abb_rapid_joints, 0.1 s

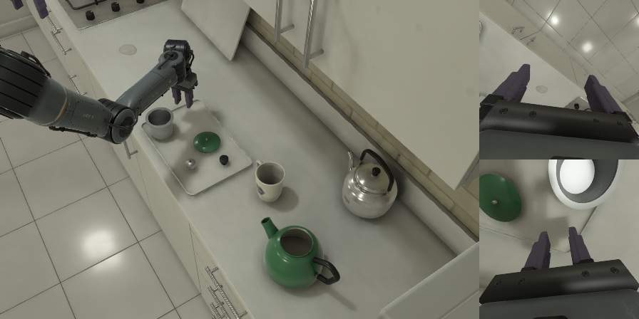R joints 29 0 -1 58 -22 -87 20, 587 -212 98, 0 0 -100, -6 100 0, 34. L joints 112 42 -120 102 -72 13 147, 498 262 361, 0 0 -100, 0 100 0, 94. Torso joints 772. Base. Camera -327 -910 1215, 55 29 -78, 47 -88 0
T_ROB_R: MoveAbsJ [29.4,0.3,-1.5,58.0,-22.1,-87.1,19.9], vmax, fine, tool0;
T_ROB_R: g_MoveTo 33.9;
T_ROB_L: MoveAbsJ [112.5,41.9,-120.3,101.6,-72.1,13.2,147.4], vmax, fine, tool0;
T_ROB_L: g_MoveTo 94.0;
Set_torso [771.8];
Set_base [0.0,0.0,0.0];

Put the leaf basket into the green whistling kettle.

T_ROB_R: MoveAbsJ [25.3,-0.8,-1.3,64.9,-22.7,-90.2,20.9], vmax, fine, tool0;
